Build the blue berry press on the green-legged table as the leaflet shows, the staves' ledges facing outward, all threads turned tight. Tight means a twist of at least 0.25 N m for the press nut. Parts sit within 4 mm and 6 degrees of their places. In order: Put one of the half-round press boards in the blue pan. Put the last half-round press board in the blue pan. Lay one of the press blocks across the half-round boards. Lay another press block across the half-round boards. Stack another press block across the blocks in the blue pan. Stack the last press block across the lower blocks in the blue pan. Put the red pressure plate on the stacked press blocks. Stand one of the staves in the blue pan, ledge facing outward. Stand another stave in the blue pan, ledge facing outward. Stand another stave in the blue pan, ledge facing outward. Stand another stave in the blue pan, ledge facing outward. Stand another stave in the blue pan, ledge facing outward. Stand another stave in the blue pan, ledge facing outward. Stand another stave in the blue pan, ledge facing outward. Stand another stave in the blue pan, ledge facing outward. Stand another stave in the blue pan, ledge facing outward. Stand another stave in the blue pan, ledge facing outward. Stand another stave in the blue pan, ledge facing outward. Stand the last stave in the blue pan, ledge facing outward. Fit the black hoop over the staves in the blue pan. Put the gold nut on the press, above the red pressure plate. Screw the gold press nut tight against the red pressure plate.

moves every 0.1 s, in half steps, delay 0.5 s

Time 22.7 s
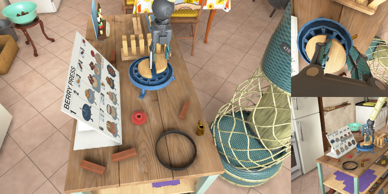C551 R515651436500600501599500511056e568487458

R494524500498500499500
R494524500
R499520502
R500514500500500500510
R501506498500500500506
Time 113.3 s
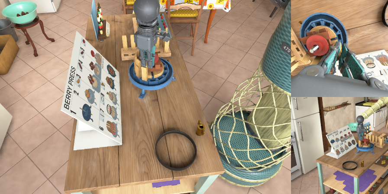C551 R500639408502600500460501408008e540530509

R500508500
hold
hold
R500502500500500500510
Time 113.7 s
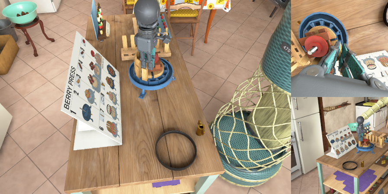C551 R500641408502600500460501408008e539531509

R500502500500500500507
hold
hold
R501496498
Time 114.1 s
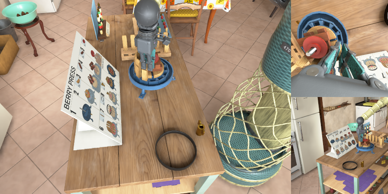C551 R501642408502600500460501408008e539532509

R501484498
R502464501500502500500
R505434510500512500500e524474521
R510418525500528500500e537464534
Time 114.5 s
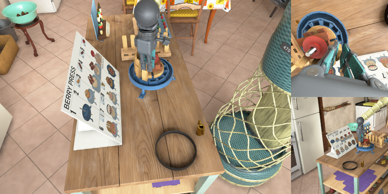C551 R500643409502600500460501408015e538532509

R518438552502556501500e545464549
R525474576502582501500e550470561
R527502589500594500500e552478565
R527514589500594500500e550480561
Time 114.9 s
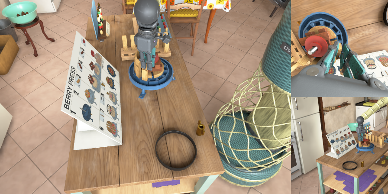C551 R500639409502600500460501409015e540530510

R528518587500596500500e550482558
R528518587500596500510e553484555
R530518588501596498500e554486554
R530518588501596498500e554488551
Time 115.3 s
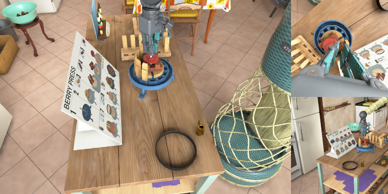C551 R504627419500600500428500431015e549523520

R530518588503596500500e555486549
R530518588503596500500e556486545
R528518587501596498500e559486542
R527518589501594498500e560484535
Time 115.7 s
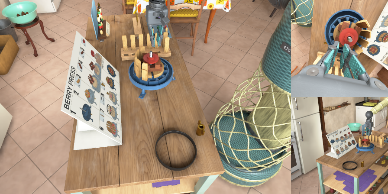C551 R510631438500600499400500495015e561520534

R525524585501590498500e553484527
R524532573503580500500e540486518
R517538548503552500500e515492505
R508540525501526498500e494498495
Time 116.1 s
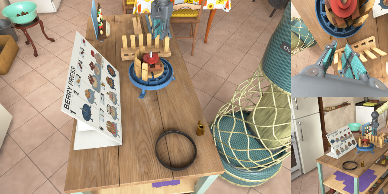C551 R517635457500600500422500562025e573517545

R501532508501510498500e485502490
R499520502e488504492
R500510500e493502496
R501504498e494500498
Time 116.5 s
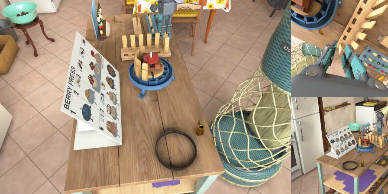C551 R523640474500600499476501597025e585515553

R501502498e497500497
Re498500499
hold
hold
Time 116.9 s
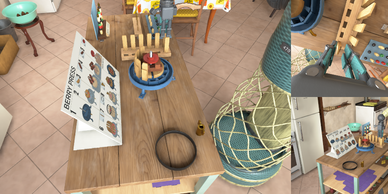C551 R524647478501600500488500599025e583516552

R501512498
R501524498
R500530500e481512494
R500528500e484512497
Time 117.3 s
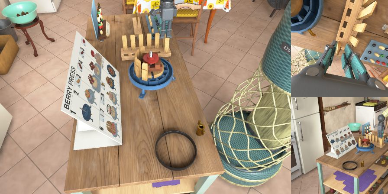C551 R524648478501600500488500599025e582516552

R501520498e487510497
R501510498e493504496
R501504498e496502499
Re500502500
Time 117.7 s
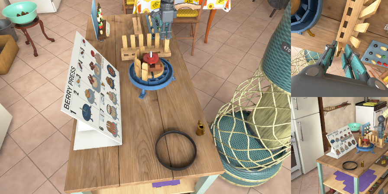C551 R524651478501600500488500599025e581516551

hold
R500500500500500500475
hold
hold
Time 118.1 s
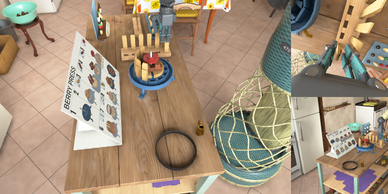C551 R524655478501600500488500599025e578518550

hold
hold
hold
R501482498
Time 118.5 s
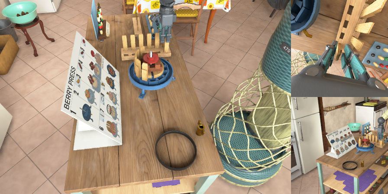C551 R524655478501600500488500599015e578518550

R502464494500494500500
R505448473502468501500e515492505
R507442448502440501500e503498503
R509446431501420498500e490502494
R511454423501410498500e478506486
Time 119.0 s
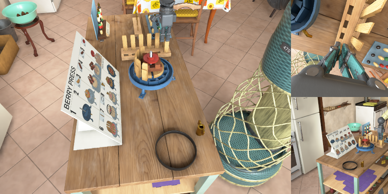C551 R524655478501600500488500599008e578518550

R511458420500404500500e473506482
R511458420498402499500e470504480
R511458420498404499500e468504476
R508460420498404499500e468504473
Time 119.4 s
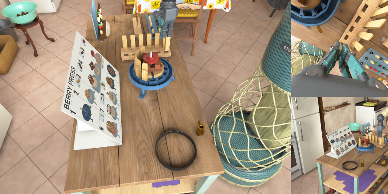C551 R525644471500600501458499591008e581516551

R506460421498404499500e468502467
R504458422498404499500e466502466
R499456421498404499500e463502463
R495458422500402500500e463504460
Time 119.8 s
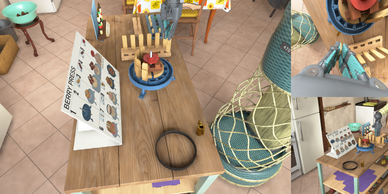C551 R527635454500600501409500541008e575517546

R490460426500402500500e463506460
R481460426498404499500e461510459
R465458430498404499500e460512458
R449464433498406499500e457518455
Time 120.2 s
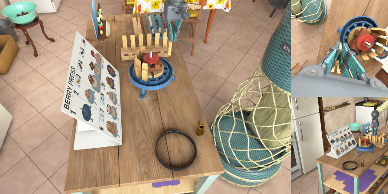C551 R528626437500600501404501471008e568516539

R437490441500410500500e449528452
R435524450500420500500e446538452
R455564470500450500500e453540465
R479590487499480502500e464538480
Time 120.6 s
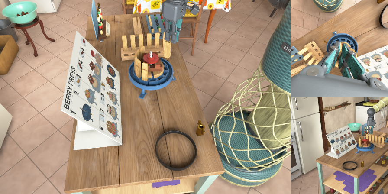C551 R524617421500600501448501415008e559517529

R497582500e477530491
R503558503
R502536501
R500522500500500500500
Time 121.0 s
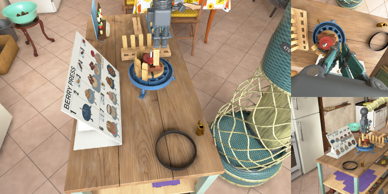C551 R511617409501600501507501400008e549523519

R500510500
R502504501
hold
hold
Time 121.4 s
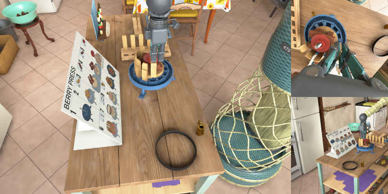C551 R510632409501600500511500401008e543529515

hold
R500502500
R500506500
R501510498
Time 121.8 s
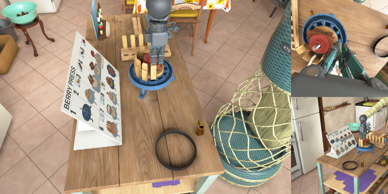C551 R510635409501600500511500401008e542530515

R501510498
R501510498
R500510500
R500512500
R500512500
R502512501
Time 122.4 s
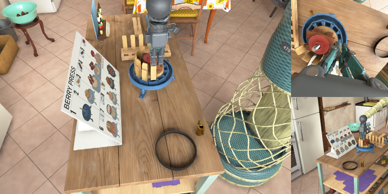C551 R510636409501600500511500401008e541531514

R503510500
R501510498
R501510498
R501510498
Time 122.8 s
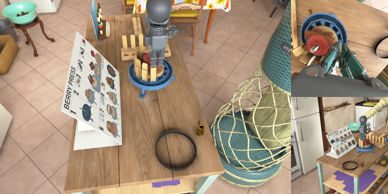C551 R510638409501600500511500401008e541531514

R501510498
R501506498e496510502
hold
R500504500
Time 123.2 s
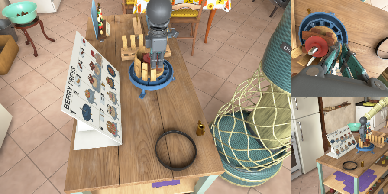C551 R510641409500600500511500401008e540532513

hold
hold
R501500498
hold
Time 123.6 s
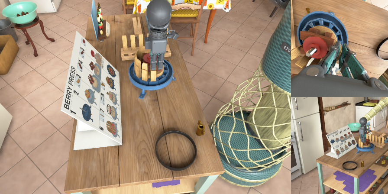C551 R510642409500600500511500401008e540533513

hold
hold
hold
hold
hold
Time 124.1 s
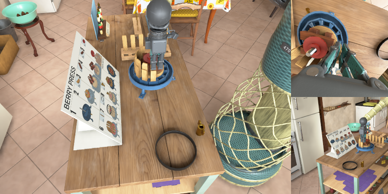C551 R510642409500600500511500401008e540533513

hold
R501500498500500500510
R501500498500500500507
hold
R500498500
R500496500
R500484500
R500464503500504500500
R494434513500516500500
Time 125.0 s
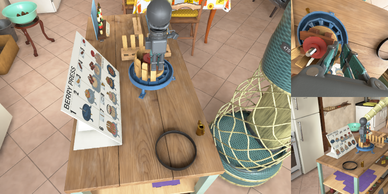C551 R510643409500600501511501401018e539533513

R484418528500534500500e533472536
R469442552500562500500e533480544
R455480572500586500500e531488544
R450506581500598500500e527494542
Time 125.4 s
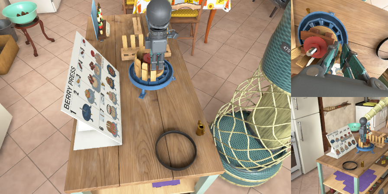C551 R510641409500600500511500401015e540533513

R450514581500600500500e524496536
R451514579500600500500e524494531
R451514579502598501510e522494527
R451516579502598501500e519494524
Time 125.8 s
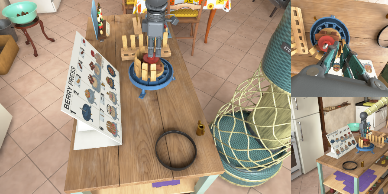C551 R506627415500600500485500401015e546527520

R451516579502598501500e517494520
R451514579502598501500e515492516
R451514579502598501500e514492512
R451514579502600501500e512492508
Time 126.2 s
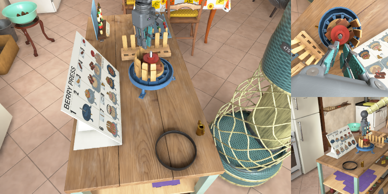C551 R496630433501600499422500437015e552526529

R451516579502600501500e509494502
R451514579500598500500e506492500
R452514578500596500500e501492496
R455520575502594501500e497496492
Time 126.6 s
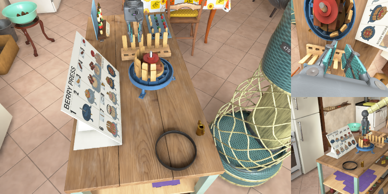C551 R485633450501600500400501506025e556526533

R459528567502584501500e492500488
R471538546502558501500e486508488
R486540522502530501500
R496532507500512500500
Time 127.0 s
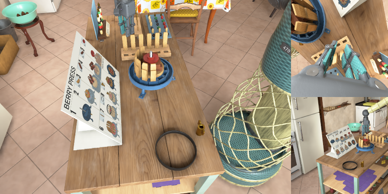C551 R474637468501600500430501572025e558525535

R500518500
R501510498
R501506498
R501502498
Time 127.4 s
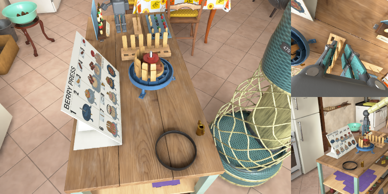C551 R466643482501600500483500598025e556525533

hold
hold
R500512500
R500524500
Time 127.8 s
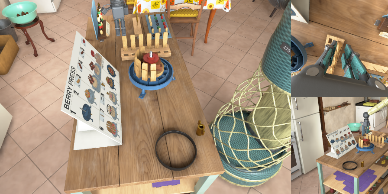C551 R465648483501600500488500599025e554527532

R500530500
R500526500
R500518500502500501500
R501512498
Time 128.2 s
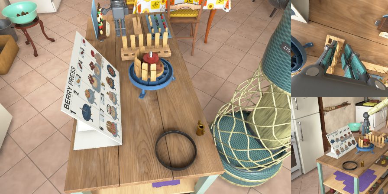C551 R465649483501600500488500599025e554527532

hold
hold
R500498500500500500475
hold
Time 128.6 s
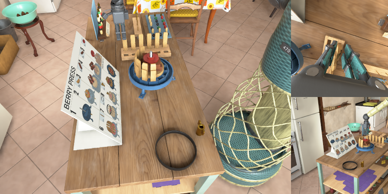C551 R465655483501600500488500599025e552529531

hold
hold
hold
hold
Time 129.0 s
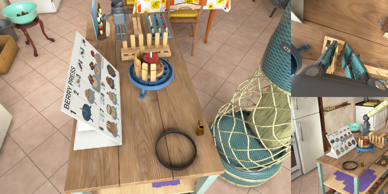C551 R465656483501600501488500599024e551529530

R501482498e506498508
R501462498e514490512
R503428500e525474511
R504402498e533462510
R506382492500494500500e538458511
R510382485500482500500e538460511
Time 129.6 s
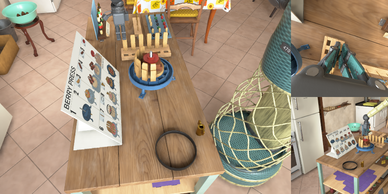C551 R465656483501600501488500599008e551530530

R526400467501452498500e532474514
R540424450501422498500e525488516
R546452440501408498500e517498517
R549468436501404498500e507506516
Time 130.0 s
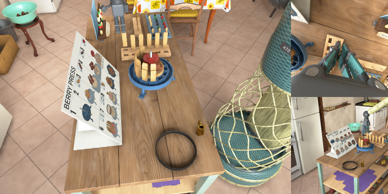C551 R465642483501600500488500599008e557525533

R550476435500404500500e503510515
R550478435500404500500e502512513
R550478435500404500500e498512509
R550478435501404498500e495512506
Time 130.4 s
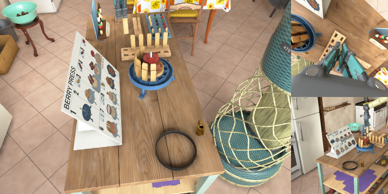C551 R470621477500600501456500590008e564518536

R549476436500404497500
R549478436498404499500
R550478435498402499500e490510497
R550478435500402500500e487510494
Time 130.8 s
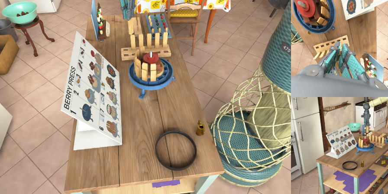C551 R480615463499600501408499538008e565520539

R549478436500404497500e485508490
R549476436500404497500e483506486
R549476436500404497500e481504482
R550478435500404500500e481502479
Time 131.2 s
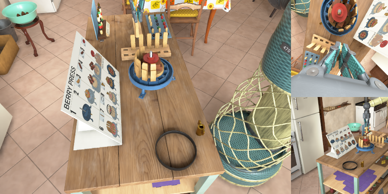C551 R491610449499600500405499468008e564521540

R550480435500404500500e480502475
R549484436500404497500e476504472
R546506440500406497500e471510470
R541536446501416498500e466518469
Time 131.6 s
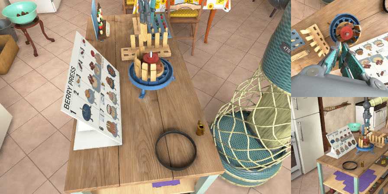C551 R501605436500600500451500413008e561523537

R528572464500446500500e465526476
R511596483498476499500e469534487
R503606497e471538491
R499602502e474536491
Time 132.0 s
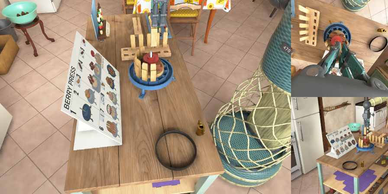C551 R512601422500600500521500402008e557523532

R500580500e480526493
R503554500e485518493
R503530500e491512498
R500518500
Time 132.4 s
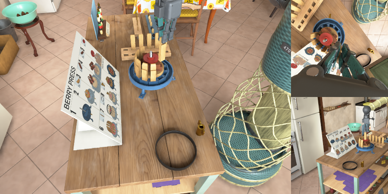C551 R518614414501600501559500420008e549528526

R498510499
R498506499
hold
hold
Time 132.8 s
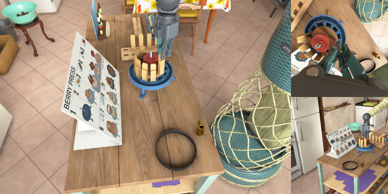C551 R518632414501600500560499420008e545534524

hold
R500502500
R500506500
R501508498499498502500
